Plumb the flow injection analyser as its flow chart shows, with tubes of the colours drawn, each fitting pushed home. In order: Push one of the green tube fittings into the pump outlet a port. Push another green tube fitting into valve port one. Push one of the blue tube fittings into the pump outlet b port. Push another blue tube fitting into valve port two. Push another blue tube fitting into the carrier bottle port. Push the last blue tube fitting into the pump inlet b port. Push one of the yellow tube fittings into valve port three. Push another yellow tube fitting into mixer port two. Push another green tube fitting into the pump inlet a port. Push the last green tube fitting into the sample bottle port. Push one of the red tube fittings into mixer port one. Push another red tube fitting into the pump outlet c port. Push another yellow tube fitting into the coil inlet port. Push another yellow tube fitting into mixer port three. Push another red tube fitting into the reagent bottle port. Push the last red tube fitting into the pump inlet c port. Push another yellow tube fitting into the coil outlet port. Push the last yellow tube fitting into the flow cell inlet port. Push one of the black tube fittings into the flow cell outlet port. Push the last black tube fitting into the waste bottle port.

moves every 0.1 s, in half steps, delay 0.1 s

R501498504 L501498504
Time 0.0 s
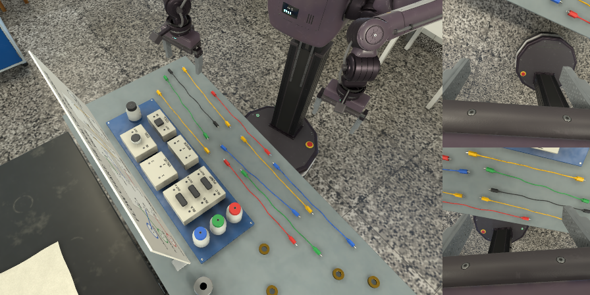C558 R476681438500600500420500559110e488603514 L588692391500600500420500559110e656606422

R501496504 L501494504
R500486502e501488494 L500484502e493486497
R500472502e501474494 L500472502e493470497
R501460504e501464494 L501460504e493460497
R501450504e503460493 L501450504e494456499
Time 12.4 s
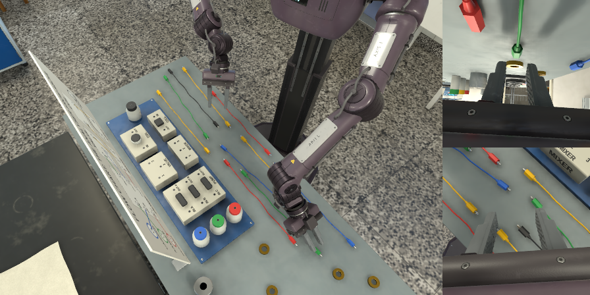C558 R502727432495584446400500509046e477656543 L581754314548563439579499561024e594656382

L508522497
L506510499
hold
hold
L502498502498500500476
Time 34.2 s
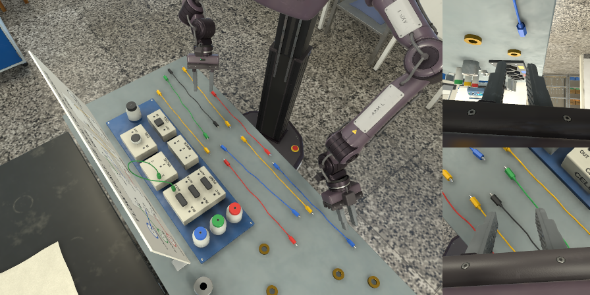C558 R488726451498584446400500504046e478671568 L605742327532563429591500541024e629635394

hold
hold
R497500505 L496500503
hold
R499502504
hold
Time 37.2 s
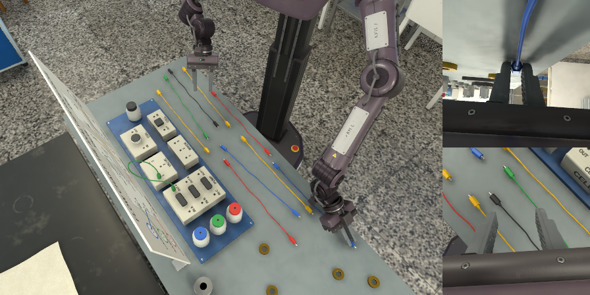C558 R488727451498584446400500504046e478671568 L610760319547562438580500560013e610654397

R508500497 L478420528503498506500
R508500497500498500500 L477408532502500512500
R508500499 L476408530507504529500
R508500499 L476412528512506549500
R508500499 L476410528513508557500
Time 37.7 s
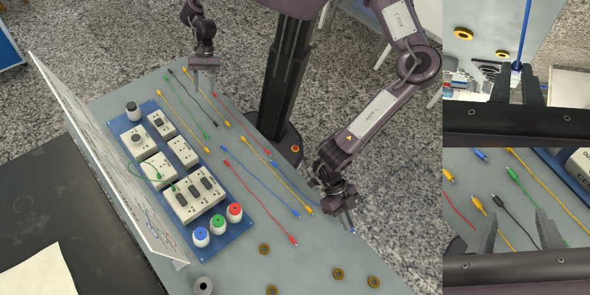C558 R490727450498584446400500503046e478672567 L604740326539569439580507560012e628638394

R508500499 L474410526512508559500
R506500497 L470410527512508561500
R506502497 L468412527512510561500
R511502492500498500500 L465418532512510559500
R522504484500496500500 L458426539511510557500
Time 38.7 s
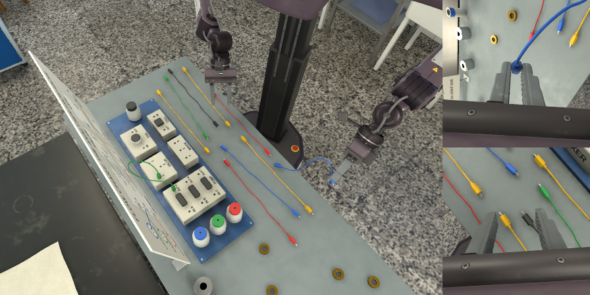C558 R507730436502584446400500497046e484684553 L581700350450576458550565558012e670620424

R594516428500490500500 L412472593508506537500
R594514430498488500500 L411470591506506538500
R592516432498488498500 L419472590508506535500
R585514436500490498500 L433456574507504529500
R576512443500492500500 L450442555503504522500
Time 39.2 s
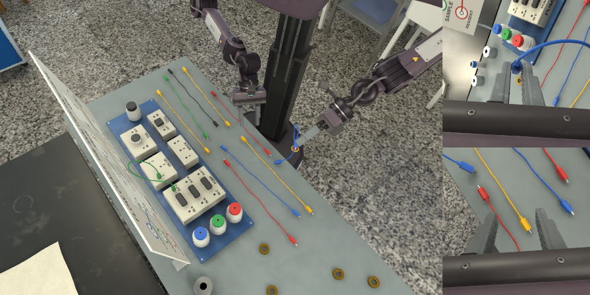C558 R531735418506584446401499487046e490691527 L559693372427559465530573561012e672620427

R565510453498494500500 L473436531
R552508461498494498500 L492438513
R540504471 L499448506500500500500
R528502483500498500500 L499460504
R513500492500498500500 L498478502
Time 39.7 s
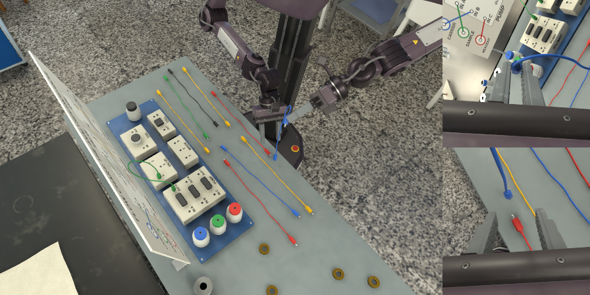C558 R549738403510584446402500481046e498692510 L551678382419550468522575562012e674619431

R504500499
hold
hold
hold
hold
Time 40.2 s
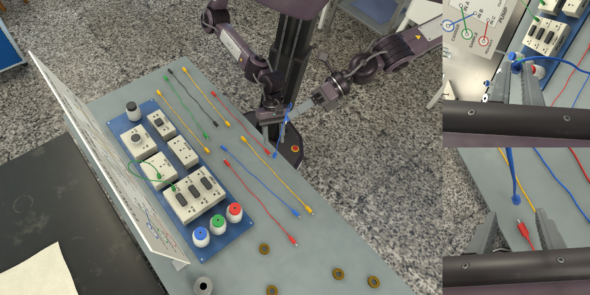C558 R552739401511584447402500480046e500691509 L550674381419550468522575563012e674619431

hold
hold
R500522488
R502544473
R503544471
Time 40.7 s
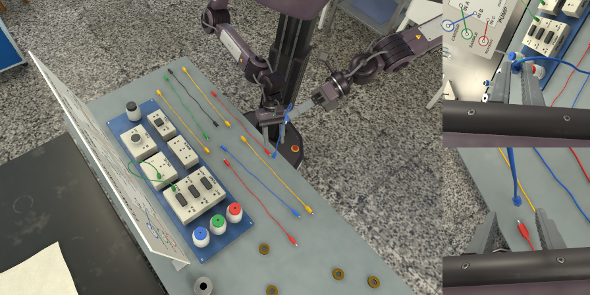C558 R552739401511584447402500480046e500691508 L551674381419550468522575563012e674619432

R502532477
R501516492
hold
hold
R498498502500500500460
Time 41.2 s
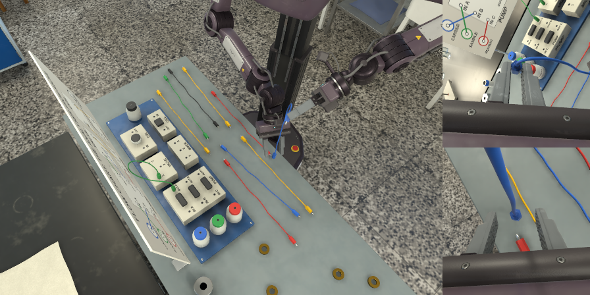C558 R553748395511584447402500480046e503690503 L551674381419550468522575563012e674619432

R500498502500500500460
R500498500500500500460
R500498502500500500461
hold
hold
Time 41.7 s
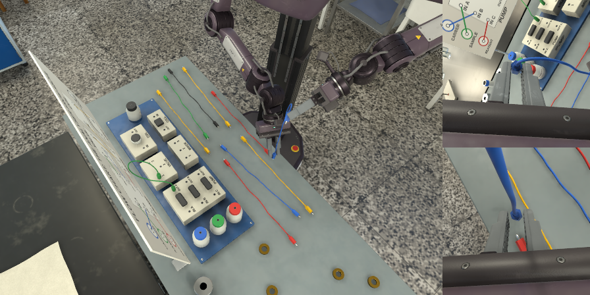C558 R553748394511584447402500480013e503690503 L551674381419550468522575563012e674619432

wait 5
R498498502
hold
hold
R498498502
hold
hold
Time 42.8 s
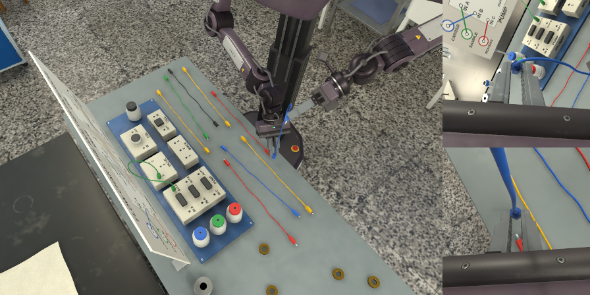C558 R552748395511584447402500480011e503690503 L551674381419550468522575563012e674619432

R476480502 L481508497506492501500
R451458500 L464518492514486502500
R429442497 L447526486521480503500
R412434496e482502517 L436532482525474502500
R402432496 L428536479527470502500
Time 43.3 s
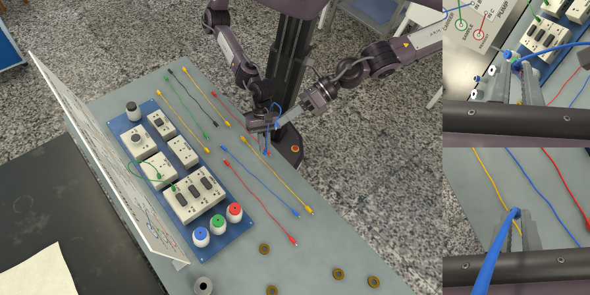C558 R541738394511584447402500480011e500691506 L542679379423553465513567573012e668621422

R396434494500502500500 L425538478529468501500e411512411
R392442493498514500500 L426540480529468503500e404510420
R386450494498526500500 L425538478529468503500e399508429
R380458495498532500500 L424540478531468503500
R375464494498534500500 L424540478531468503500
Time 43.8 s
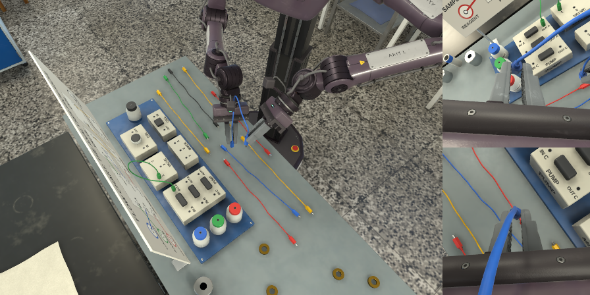C558 R510723392504583445400500493011e499691509 L521691371433562460486544589012e644624399

R373468492498534500500 L424540480531468501500
R375470494498534500500 L426540480529468501500
R375472494498534500500 L430536479527470504500
R375478494498536500500 L436534482525472504500
R381500489498532502500 L445528485523476502500e416518497
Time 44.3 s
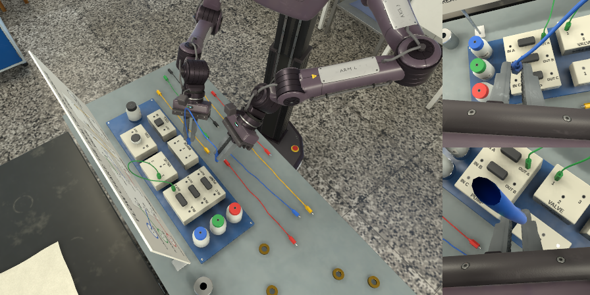C558 R475715389486583445403500525011e494690507 L500702364443572460459517589012e616630390

R393526487498526502500 L451524488520478501500e425512500
R421556484498516500500 L460520488516482501500
R455578485 L466518491512486502500
R478578489 L475512494511488502500
R491568493 L483508497508492501500
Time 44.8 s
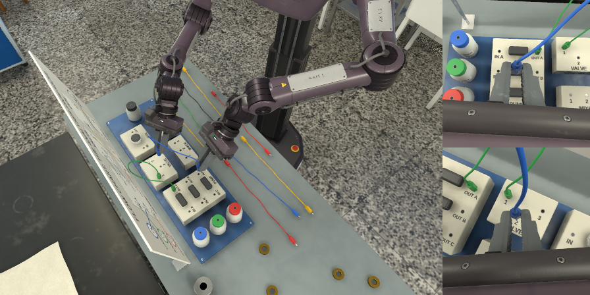C558 R453728385477582448409500541011e485686502 L488709361449577463443502582012e599635391

R500552498 L494504499504496499500
R502536502
R502518502
R502506502
hold
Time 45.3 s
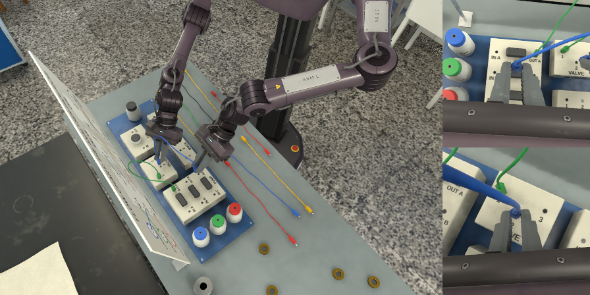C558 R452739384477582448409500540011e484685501 L486710360450579463441500581012e595636391

hold
R503498504 L500498502
hold
R503502504
R503506504
R505514503
R503522506
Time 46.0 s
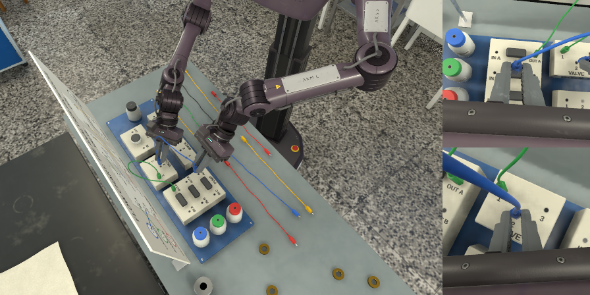C558 R452740384477582448408500540011e484685501 L486710360450579463441500581012e595636391

R503526506
R503528508
R504530510
hold
R503522508
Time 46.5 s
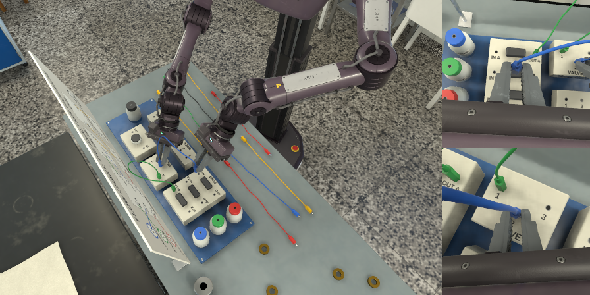C558 R453743384476580445409500540011e484685502 L486709361450578463441500581012e595636391

R503514504
R503508504
hold
R503508504
hold
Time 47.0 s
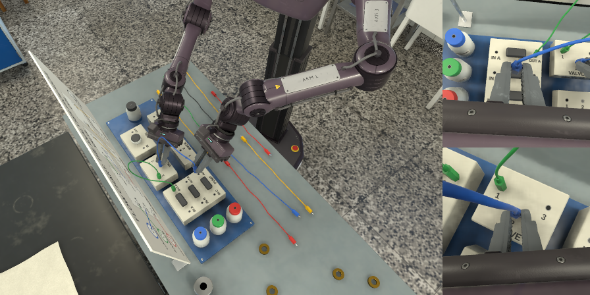C558 R453743384477581447408500540011e484685501 L486710360450579463441500581012e595636391

hold
hold
R503498504
R503486504
R503476504
R503468504
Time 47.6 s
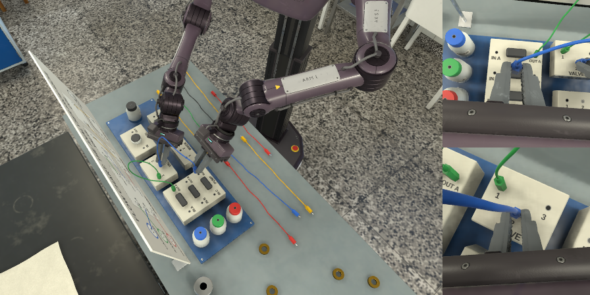C558 R453743384477582448408500540011e484685501 L486710360450579464441500581012e595636391

hold
R500492502
hold
R500498500
hold
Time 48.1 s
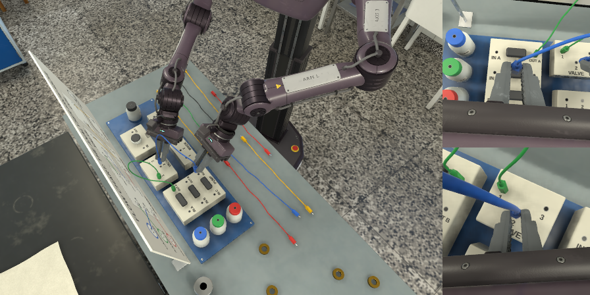C558 R453739384477582448408500540011e484685502 L486710360450578463441500581012e595636391

hold
R505498503e493494493
hold
hold
R500498502
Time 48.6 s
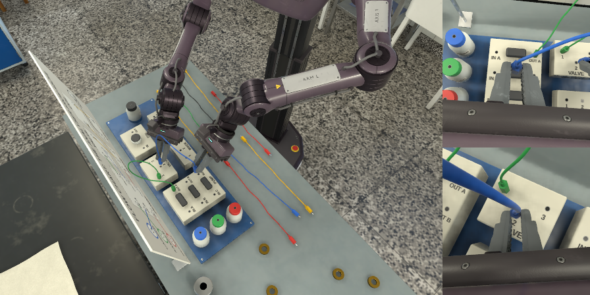C558 R453739384477582448408500540011e484685502 L486710360450578463441500581012e595636391

hold
hold
R499504504
R499512504
R499522504
R501526506
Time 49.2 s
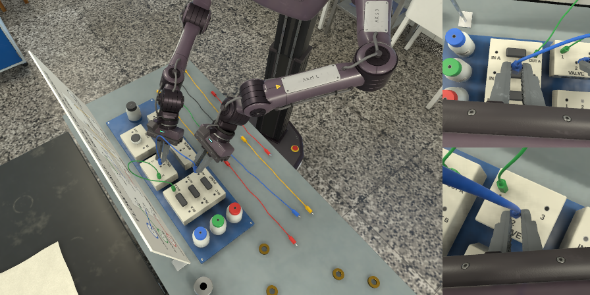C558 R453740384477582448408500540011e484685502 L486710360450579463441500581012e595636391

R503528508
R504532510
R504532510
R503530508
R503520506
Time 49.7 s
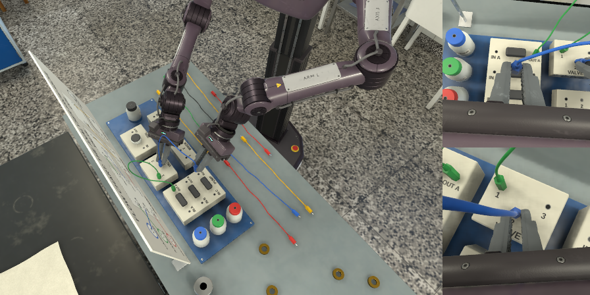C558 R453743385476580445409500540011e484685502 L487709361450578463441500581012e595636391

R500510502
R500508502
hold
hold
hold
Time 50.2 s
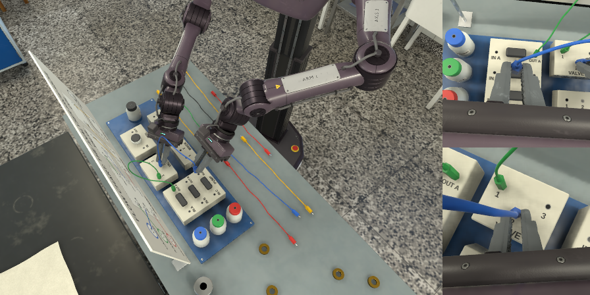C558 R453743385477582447408500540011e484685501 L486710360450579463441500581012e595636391

hold
R500498502
R500486502
R502476502
R503470504
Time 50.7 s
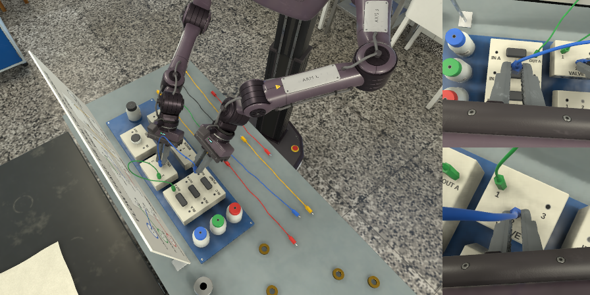C558 R453743385478582448408500540011e484685501 L486710360450579464441500581012e595636391

R501482506
hold
hold
hold
hold
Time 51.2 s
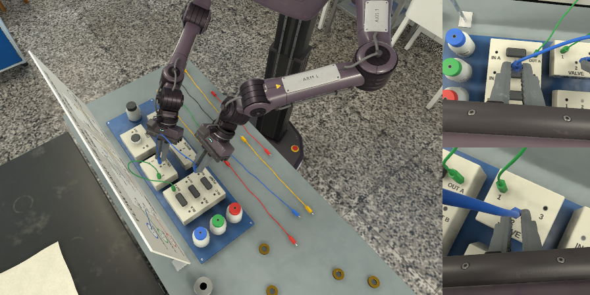C558 R453739385477582448408500540011e484685502 L486710360450579463441500581012e595636391

hold
R504496501508500497500
R502498500515500494500
R502498498515500494500
R502498500514500496500
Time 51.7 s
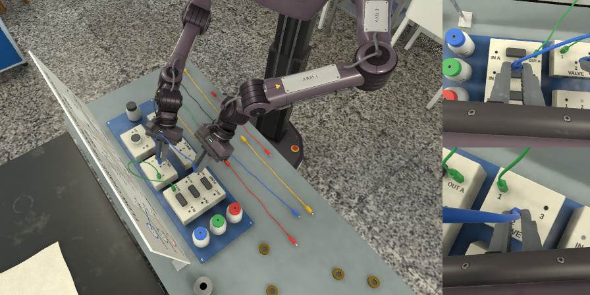C558 R453739384479585452408500540011e484684499 L486710360450578463441500581012e595636391

hold
hold
hold
hold
hold
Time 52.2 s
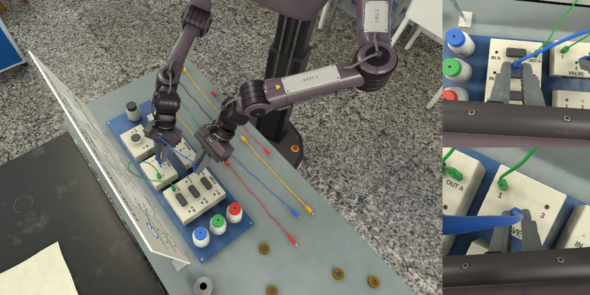C558 R453739384481588457408500540011e484682495 L486710360450579463441500581012e595636391

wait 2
R500498502
R500498502
hold
R500498502
hold
R500502502
R501506504
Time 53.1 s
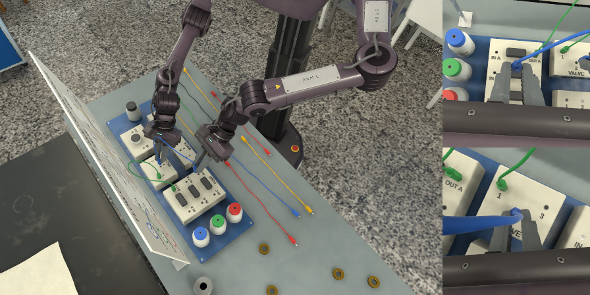C558 R453739384481588457408500540011e484682495 L486710360450579463441500581012e595636391

R501508506
R501510506
R501508504
hold
hold
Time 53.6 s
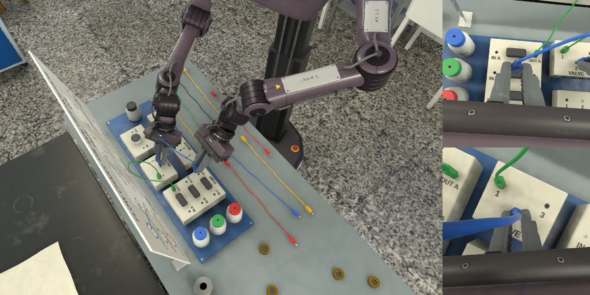C558 R453742384481588457408500540011e484682495 L486710360450579463441500581012e595636391

hold
hold
hold
R502496502
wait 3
R501500504
R501502504
R501506504
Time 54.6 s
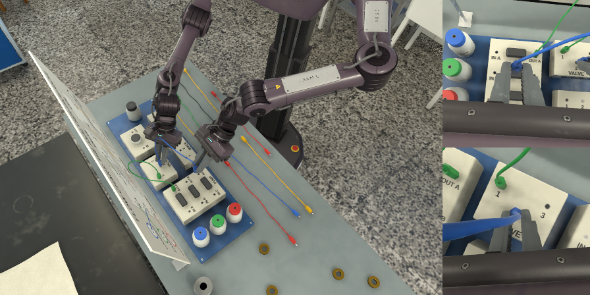C558 R453741384481588457408500540011e484682495 L486710360450579463441500581012e595636391

R500506502
R502506502
R503506504
R501506504
hold
